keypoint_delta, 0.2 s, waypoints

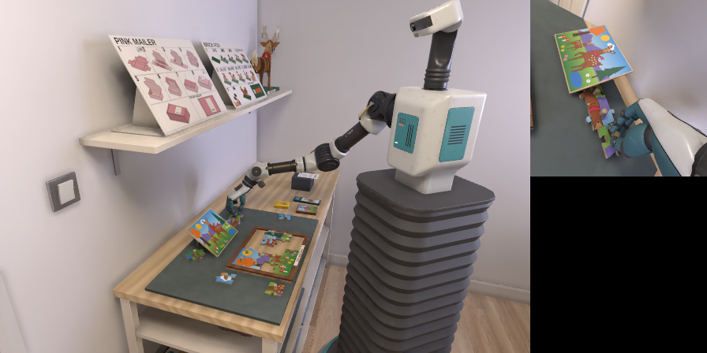R -124 701 1361, -3 100 1, -94 -2 -35, 4, tips 15 37 124, 24 54 125, 6 58 125, -10 42 59, -22 40 53. Base. Camera 742, 0 36 93, 100 -1 0

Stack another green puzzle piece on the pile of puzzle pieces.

R500503499497500499505500502t499504498i500500501m500497498r500500501l501500501 B500500500
